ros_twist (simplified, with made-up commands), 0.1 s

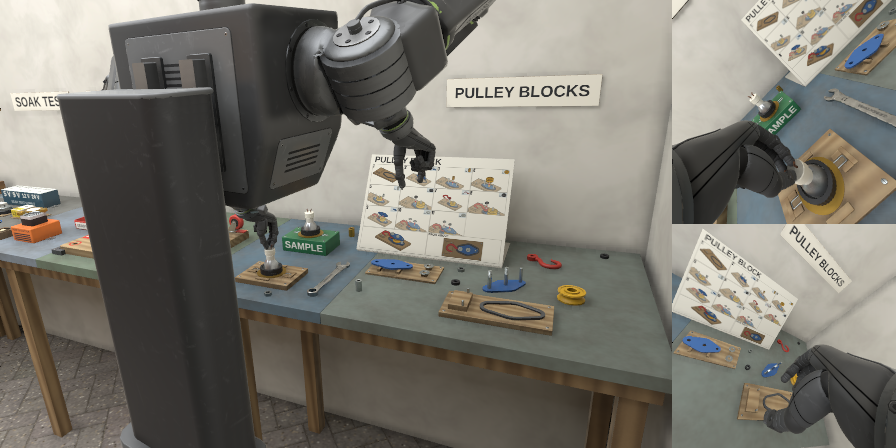R 422 -99 309, 0 0 -100, 95 -31 0, 25, tips 12 14 105, 13 65 105, 5 37 62, -8 34 55, -18 32 50. L 430 319 95, 0 0 -100, -100 -10 0, 3, tips 13 -32 103, 19 -48 104, 5 -48 104, -8 -34 55, -18 -33 50. Base. Camera -450 -509 543, 78 54 -32, 55 -83 -5

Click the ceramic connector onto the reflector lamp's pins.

right_twist: {linear: {x: 0.000, y: 0.000, z: 0.000}, angular: {x: 0.00, y: 0.00, z: 0.00}}
right_gripper: {position: 0.025}
right_thumb: {thumb_x: 0.000, thumb_y: 0.000, thumb_z: 0.000}
right_index: {index_x: 0.000, index_y: 0.000, index_z: 0.000}
right_middle: {middle_x: 0.000, middle_y: 0.000, middle_z: 0.000}
right_ring: {ring_x: 0.000, ring_y: 0.000, ring_z: 0.000}
right_little: {little_x: 0.000, little_y: 0.000, little_z: 0.000}
left_twist: {linear: {x: 0.000, y: 0.000, z: 0.000}, angular: {x: 0.00, y: 0.00, z: 0.00}}
left_gripper: {position: 0.020}
left_thumb: {thumb_x: 0.007, thumb_y: 0.010, thumb_z: 0.000}
left_index: {index_x: 0.000, index_y: -0.013, index_z: 0.001}
left_middle: {middle_x: 0.009, middle_y: -0.016, middle_z: 0.003}
left_ring: {ring_x: 0.000, ring_y: 0.000, ring_z: 0.000}
left_little: {little_x: 0.000, little_y: 0.000, little_z: 0.000}
cmd_vel: {linear: {x: 0.000, y: 0.000}, angular: {z: 0.00}}
